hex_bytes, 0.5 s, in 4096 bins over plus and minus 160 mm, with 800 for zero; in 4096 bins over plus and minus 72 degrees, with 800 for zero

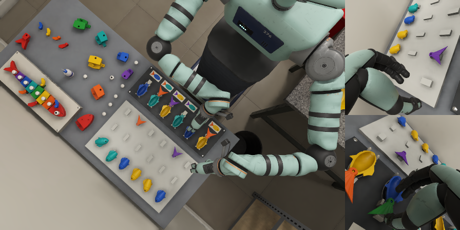R 105 987 46, -3 100 -3, -72 -4 -69, 36, tips 13 15 104, 20 64 105, 5 64 105. L 117 918 -117, 0 100 0, 94 0 33, 35, tips 13 -16 105, 20 -63 106, 5 -63 105. Base. Camera 1838, 0 100 9, 100 0 0

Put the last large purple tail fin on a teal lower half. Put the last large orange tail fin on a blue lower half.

502AFF7548188037D26548007E080080082080080082080090B6718E07FF7FE6E76728008228008007DA8008007DA800800800800
